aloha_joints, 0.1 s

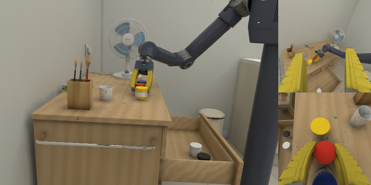R joints 26 31 -23 92 -147 86 -57, 649 -233 812, 37 49 -79, 80 -60 0, 50. L joints 53 32 -34 142 -139 76 19, 463 5 1248, 40 -88 -25, -84 -46 29, 110. Camera 1117 727 1060, -42 -87 -24, -90 42 5
[0.924, 0.567, -0.590, 2.478, -2.419, 1.331, 0.337, 1.00, 0.456, 0.535, -0.400, 1.602, -2.572, 1.496, -0.999, 0.45]

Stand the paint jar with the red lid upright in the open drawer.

[0.924, 0.567, -0.590, 2.478, -2.419, 1.331, 0.337, 1.00, 0.456, 0.535, -0.400, 1.601, -2.572, 1.496, -0.999, 0.10]
